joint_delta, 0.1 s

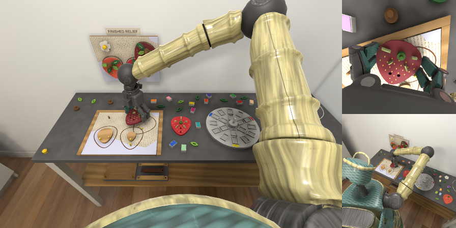R joints 114 31 54 108 104 63 -58, 702 -80 37, 0 -1 -100, -82 -57 1, 99. Torso joints 562. Base. Head -22 46. Camera 126 -30 612, 64 -26 -72, -37 -93 0

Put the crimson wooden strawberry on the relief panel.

R511517492535488494517490 B500500500 E500500
